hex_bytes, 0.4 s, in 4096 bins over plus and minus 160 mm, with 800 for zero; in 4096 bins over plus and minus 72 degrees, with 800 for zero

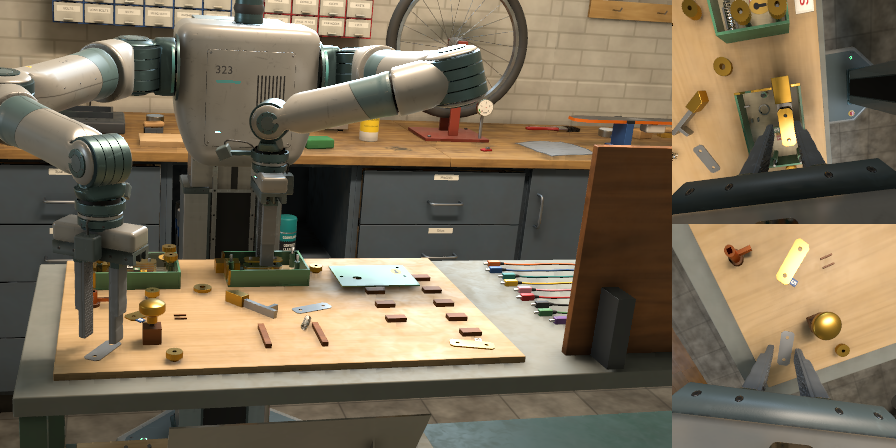R -307 557 1243, 0 100 0, 96 0 -28, 38. L -95 553 1630, 0 100 0, -23 0 97, 37. Base. Camera 1481, 2 28 96, 100 -7 0

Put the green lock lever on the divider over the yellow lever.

800800800800800800B427FC80185E800800800C9E800800800
